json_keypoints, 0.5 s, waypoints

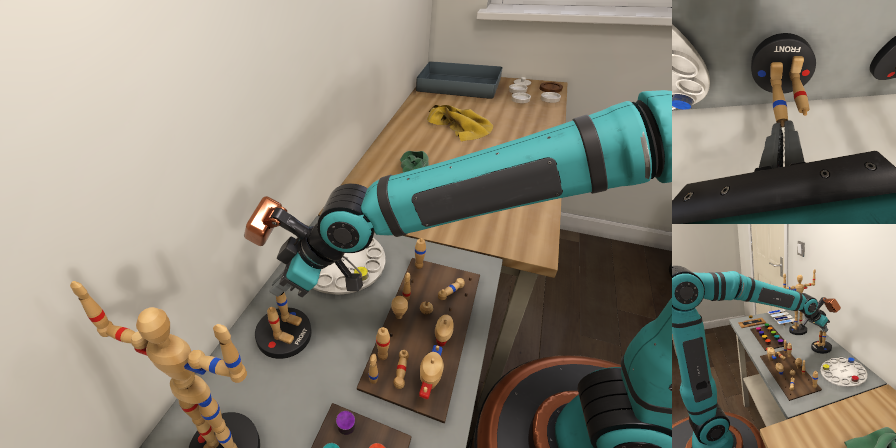R 693 185 124, 60 20 -77, -32 95 0, 5. Camera 324 562 679, 41 -66 -63, -88 -48 -7
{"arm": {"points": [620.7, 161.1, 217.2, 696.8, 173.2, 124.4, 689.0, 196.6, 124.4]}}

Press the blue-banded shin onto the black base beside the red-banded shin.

{"arm": {"points": [620.7, 161.3, 210.0, 696.1, 175.5, 117.1, 689.6, 194.8, 117.0]}}
